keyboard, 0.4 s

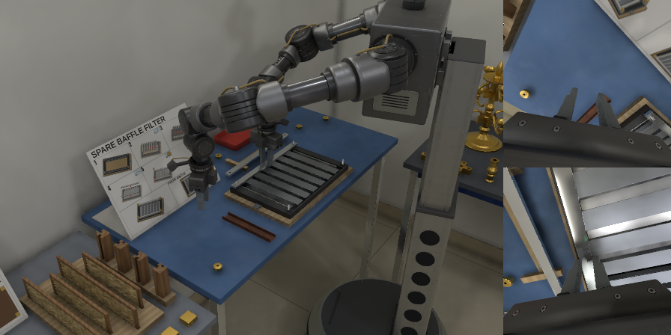R 42 1045 1659, 0 100 0, 79 0 -62, 21. L -157 989 1343, 0 100 0, 21 0 98, 35. Base. Camera 1949, -1 54 84, 100 1 0

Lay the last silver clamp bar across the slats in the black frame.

R> r6 z15
